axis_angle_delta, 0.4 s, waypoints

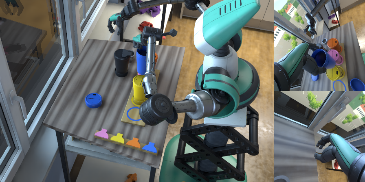R 634 -338 103, 0 0 -100, 93 -36 0, 24, tips 15 27 124, 24 66 125, 6 66 126, -10 40 66, -21 39 59. L 400 4 279, -1 0 -100, -49 87 0, 66, tips 15 -8 124, 24 -89 125, 6 -89 125, -10 -43 56, -22 -42 51. Base. Camera 205 1229 1333, 12 -68 -72, -97 -23 5

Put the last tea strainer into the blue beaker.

right position: -0.1 0.2 0.2; gripper: 2.4; thumb: 0.0 0.0 0.0; index: 0.0 0.0 0.0; middle: 0.0 0.0 0.0; little: 0.0 0.0 0.0
left position: -0.2 0.2 0.1; rotation: -0.64 -0.76 0.13 0.3; gripper: 5.2; thumb: 0.5 -5.3 -1.7; index: -0.2 2.9 -0.4; middle: 0.0 2.7 -0.6; ring: 0.0 0.0 0.0; little: 0.1 0.1 0.0
base: -6.8 6.1 -0.1
